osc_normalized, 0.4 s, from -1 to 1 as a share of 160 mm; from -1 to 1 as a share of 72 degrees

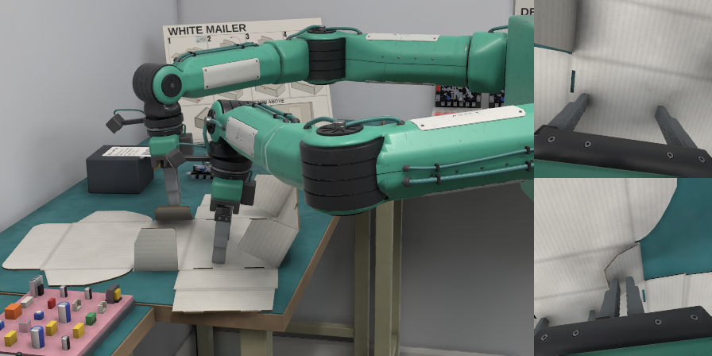R 729 -156 57, -8 -1 -100, -1 -100 1, 10. L 639 -20 16, 14 0 -99, -2 -100 0, 100. Base. Camera 549 1372 524, 1 -96 -27, -100 0 -2

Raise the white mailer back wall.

[0.137, -0.200, 0.193, -0.002, 0.091, -0.001, 0.35, 0.000, 0.000, 0.000, 0.000, 0.000, 0.000, -0.82, 0.000, 0.000, 0.000]
